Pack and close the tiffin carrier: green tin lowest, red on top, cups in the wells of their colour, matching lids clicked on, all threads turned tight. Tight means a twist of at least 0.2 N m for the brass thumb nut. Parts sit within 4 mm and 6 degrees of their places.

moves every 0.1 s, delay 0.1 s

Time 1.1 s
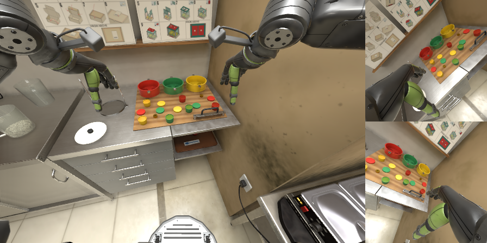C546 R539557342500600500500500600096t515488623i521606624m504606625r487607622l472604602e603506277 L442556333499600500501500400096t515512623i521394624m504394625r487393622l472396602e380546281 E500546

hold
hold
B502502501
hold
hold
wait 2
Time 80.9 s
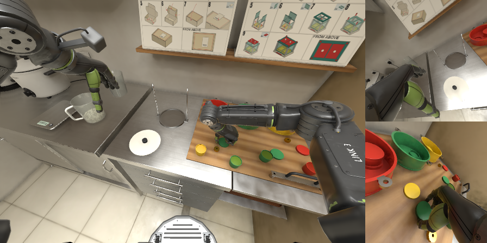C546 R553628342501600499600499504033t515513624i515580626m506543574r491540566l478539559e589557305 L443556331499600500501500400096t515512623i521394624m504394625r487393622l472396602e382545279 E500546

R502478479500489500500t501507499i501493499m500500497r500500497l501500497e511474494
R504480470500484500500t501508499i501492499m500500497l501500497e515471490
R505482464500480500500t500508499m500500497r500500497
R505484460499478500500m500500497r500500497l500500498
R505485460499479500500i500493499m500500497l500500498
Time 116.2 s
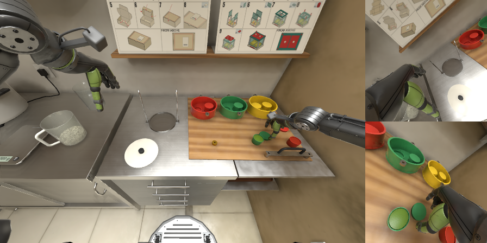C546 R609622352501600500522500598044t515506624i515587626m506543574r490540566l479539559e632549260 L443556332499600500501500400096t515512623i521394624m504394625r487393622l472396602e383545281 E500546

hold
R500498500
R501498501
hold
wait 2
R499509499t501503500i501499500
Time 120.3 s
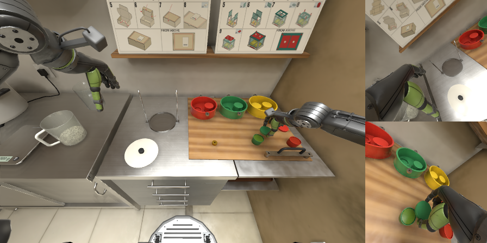C546 R600613347501600501522499598032t515515624i515579626m506545564r490542558l478541553e632549257 L443556332499600500501500400096t515512623i521394624m504394625r487393622l472396602e383545281 E500546

R489498493
R497499498
hold
hold
R500514499t501506499i500494499m500500501r500501500
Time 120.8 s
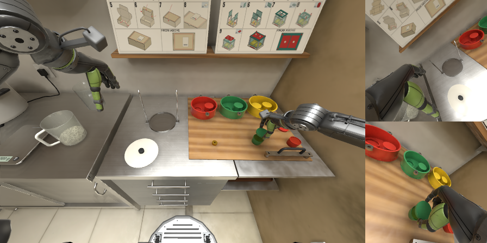C546 R594612343501600500522500598032t515515624i515579626m506545564r490542558l478541553e632549257 L443556332499600500501500400096t515512623i521394624m504394625r487393622l472396602e383545281 E500546

R500526500t501505499i500495499
R500522500t501504500i500496500m500499502r500500501l500499501
R500510500500499500500m500499503r500499502l501499502
R499505499t500503500i500496500r500499503
R499504498i500497500m500500503l501500502
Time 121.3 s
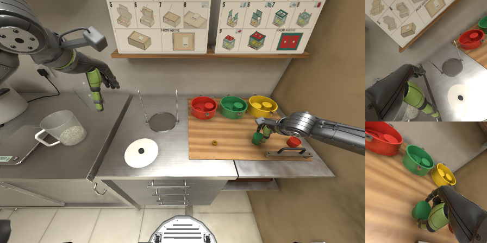C546 R595621344501600500521500598032t516514624i515579626m506544566r490542559l478540554e632550259 L443556332499600500501500400096t515512623i521394624m504394625r487393622l472396602e383545281 E500546

R500503498r500500502
Rm500500502
Rl500500501
hold
Rt500502500i501498500
Rt500501500i500499500
Rt500499500i500501500l500500499
Rt500497500i500503500
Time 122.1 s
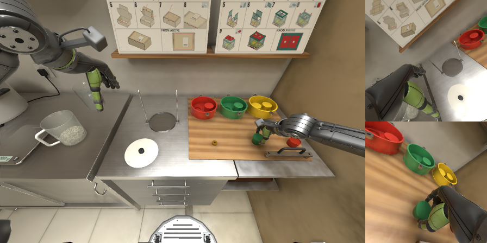C546 R595623344501600500521500598033t516514625i515580626m506544570r490541562l479540556e632551259 L443556332499600500501500400096t515512623i521394624m504394625r487393622l472396602e383545281 E500546

Rt500495500i500505500
Rt500495500i500505500m500500502r500500502l500500501
Rm500500503l501499503
Rm500500503r500499503
R499498499r500500502l501499502
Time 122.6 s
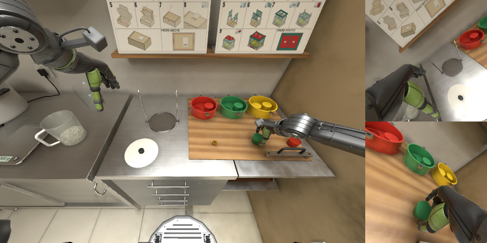C546 R595623344501600500521500598041t516508625i515586626m506543572r490541563l478540557e632551259 L443556332499600500501500400096t515512623i521394624m504394625r487393622l472396602e383545281 E500546

R499492499t499500500m500500501r500500502
R500486498499500500500r500500501l500500501
R499488491m500500501
R496493484
R495498479
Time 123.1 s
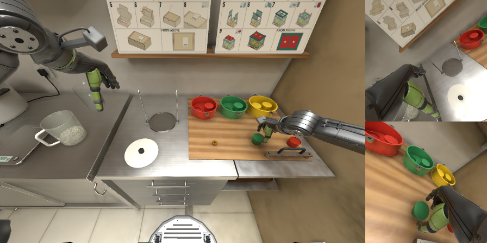C546 R594619342500600499521501598042t515508625i515586626m506543574r490541566l479539559e632550257 L443556332499600500501500400096t515512623i521394624m504394625r487393622l472396602e383545281 E500546

R495502478
R497506485
R499508494
R499508499e498497504
R499511499
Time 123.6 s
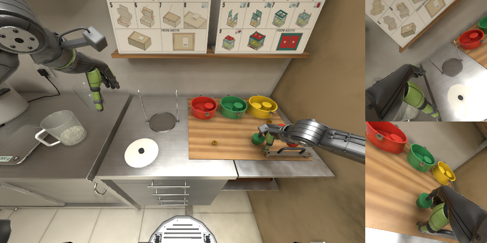C546 R593620335501600500521500598042t515508625i515586626m506543574r490541566l479539559e634552252 L443556332499600500501500400096t515512623i521394624m504394625r487393622l472396602e383545281 E500546

R500514499i501500500
R501517498
Ri502501500
R501516497
Ri503501501
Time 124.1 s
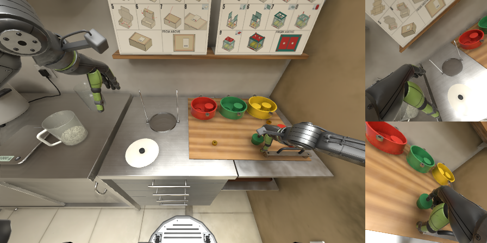C546 R593622336501600504521496598041t515508625i514585625m506543574r490541566l479539559e634552254 L443557333499600500501500400096t515512623i521394624m504394625r487393622l472396602e383546282 E500546

hold
hold
R501517498
R501518498i503501502
R501519497
hold
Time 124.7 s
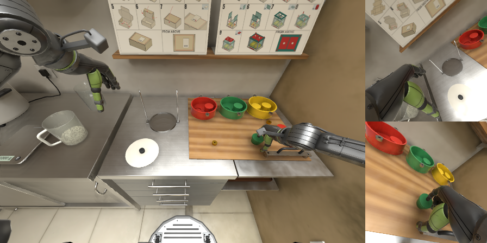C546 R593622337502600505521495598042t515508625i514585625m506543574r490541566l479539559e634552254 L443557333499600500501500400096t515512623i521394624m504394625r487393622l472396602e383546282 E500546

hold
hold
R501517498
R501506499
R501494500493500501500
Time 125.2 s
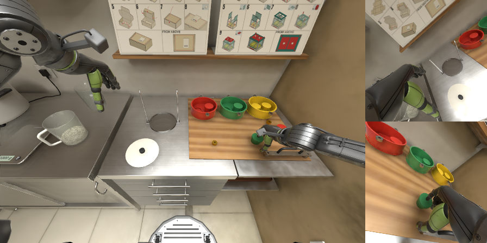C546 R593622337502600505521494598042t515508625i515587626m506543574r490541566l479539559e635552254 L443557333500600500501500400096t515512623i521394624m504394625r487393622l472396602e384546282 E500546

R500490502i502498500
R500490503i499498499
R501493508i498499499
R502496514
R503501517
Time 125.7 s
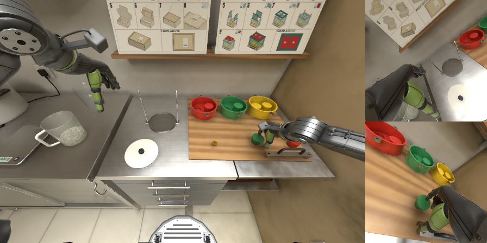C546 R593619337501600500521500598042t515508625i516585626m506543574r490541566l479539559e633551253 L443557332499600500501500400096t515512623i521394624m504394625r487393622l472396602e383546281 E500546

R504505518
R503512511
R501516503e496499509
R499511499e498500506
Re499500502
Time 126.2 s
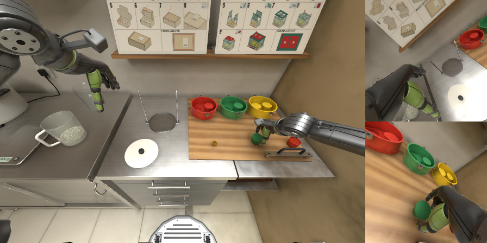C546 R595623344501600499521501598042t515508625i515585625m506543574r490541566l479539559e631550260 L443557332499600500501500400096t515512623i521394624m504394625r487393622l472396602e383545281 E500546

hold
hold
R500499499t501504500i500495500
hold
Rt500504500i499495500
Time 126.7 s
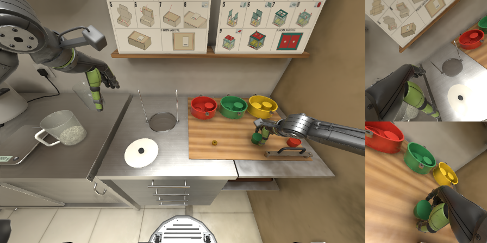C546 R595624344501600499521501598040t515509625i515584625m506543574r490541566l479539559e631550261 L443556332499600500501500400096t515512623i521394624m504394625r487393622l472396602e383545281 E500546

Rt500504500i500495500
Ri500495500
Rt500499500i500499500
Rt500503500i500496500m500500499r500500499
Rt500505499i500495499m500500497r500500497l500500498
R499497499t501507499i501494499l501500497
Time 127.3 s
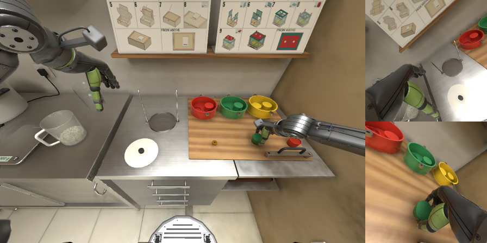C546 R595624344501600499521501598034t515512625i515578626m506543574r490541566l479539559e631550261 L443556332499600500501500400096t515512623i521394624m504394625r487393622l472396602e383545281 E500546

R499489499i501494499m500500497r500500497
R499478501m500500497r500500497l501501497
R497470505500499500500t500506500m500500497r500500497
R494467510500498500500m500500497
R487469521500497500500m500500497r500501498l500501499
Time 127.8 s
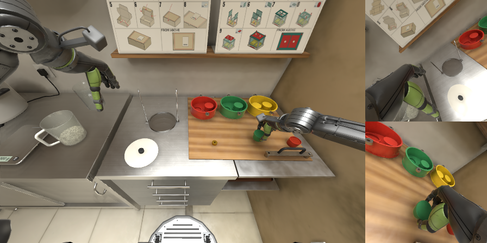C546 R594616345501600499521501598033t515513624i515577625m506544569r490541561l479540555e632548260 L443556332499600500501500400096t515512623i521394624m504394625r487393622l472396602e383545281 E500546

R480474532500496499500
R476482539500496499500e480483539
R475490542500496500500
R475495543500496500500
R475498542501496500500
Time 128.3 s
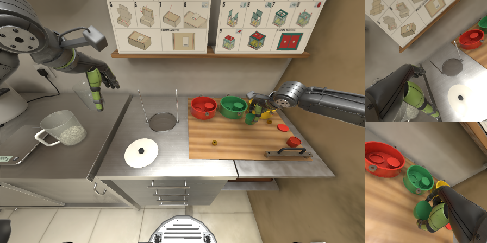C546 R584605363501600499514501599032t515513624i515577625m506544566r490542559l479541554e623541276 L443556332499600500501500400096t515512623i521394624m504394625r487393622l472396602e383545281 E500546

R475498542501495500500
R476499543501495500500
R482500545501496500500e463504534
R490501544501497500500
R497502540501497500500
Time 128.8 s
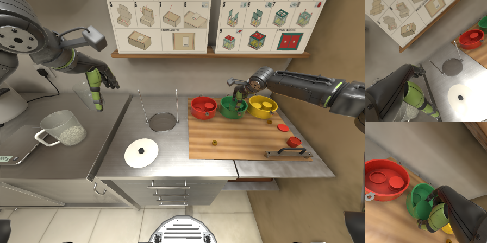C546 R571604387501600498505502600032t515513624i515577625m506544566r490542559l479541554e605542296 L443556332499600500501500400096t515512623i521394624m504394625r487393622l472396602e383545281 E500546

R500504533
R502503519
hold
hold
hold
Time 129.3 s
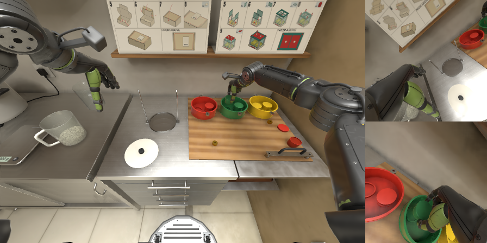C546 R570606401501600499502501600032t515513624i515577625m506544566r490542559l479541554e593547305 L443556332499600500501500400096t515512623i521394624m504394625r487393622l472396602e383545280 E500546

hold
R500499499
hold
R500499498
R501499498
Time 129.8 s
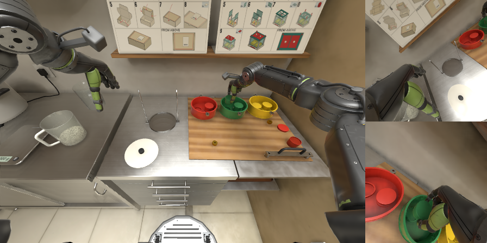C546 R570606402501600499503501600032t515513624i515577625m506544566r490542559l479541554e593547305 L443556332499600500501500400096t515512623i521394624m504394625r487393622l472396602e383545280 E500546

hold
hold
hold
R500510499500499500500
R500522500
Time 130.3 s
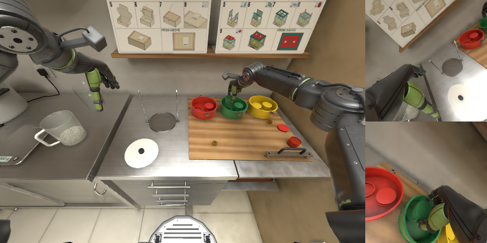C546 R570606402501600499503501600032t515513624i515577625m506544566r490542559l479541554e593547305 L443556332499600500501500400096t515512623i521394624m504394625r487393622l472396602e383545280 E500546

R500527500
R501524500
R501516500
R500509499
R499506498
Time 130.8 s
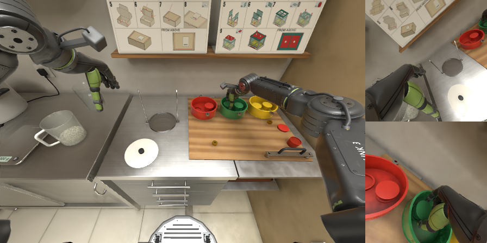C546 R570618402501600499502501600032t515513624i515577625m506544566r490542559l479541554e591554306 L443556332499600500501500400096t515512623i521394624m504394625r487393622l472396602e383545280 E500546

R500506498
Re496500502
hold
hold
hold
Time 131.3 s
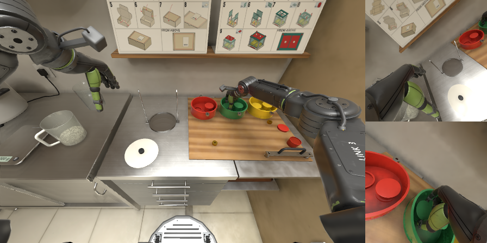C546 R570621402501600499502501600032t515513624i515577625m506544566r490542559l479541554e590555306 L443556332499600500501500400096t515512623i521394624m504394625r487393622l472396602e383545280 E500546

R500500498t500503500i500497500
Rt500501500i500500501
Rt500498500i500502500
Rt500496500i500504500
Rt500496500
Rt500498500i500504500m500500501r500500501l500500501
Rm500500504r500500502
